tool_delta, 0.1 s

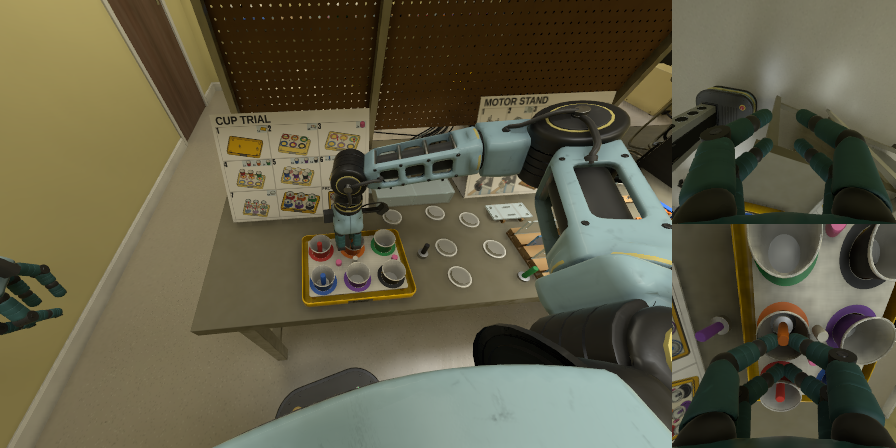R 26 498 331, 0 100 0, 14 0 -99, 7, tips 19 -12 130, 19 11 131, -19 6 128, -19 -6 128. L -509 405 133, 0 100 0, -47 0 88, 24, tips 19 20 131, 19 -20 131, -19 -20 131, -19 20 131. Base. Head -18 52. Camera 565, 0 79 61, 100 0 0

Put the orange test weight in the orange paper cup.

R500500504500500500493t500510496i500484493m500492496r500509496 L500500500m500500500r500500500 B500500500
